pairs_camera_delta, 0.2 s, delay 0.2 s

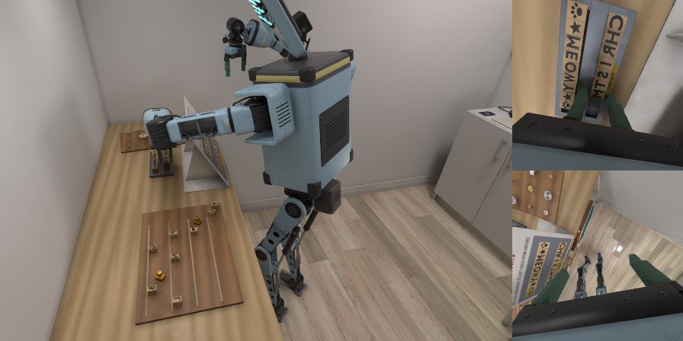R -101 -495 1618, -2 83 56, 60 -43 67, 110. L -417 -49 1509, -2 83 55, 97 -12 22, 36. Base. Camera 849, 2 -83 -56

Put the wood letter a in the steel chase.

R: position x=+0 y=+0 z=+0 | L: position x=+10 y=+1 z=-72 rotation rx=+0.6 ry=-17.7 rz=-11.6 | base forward=+0 left=+0 turn_left=+0.0
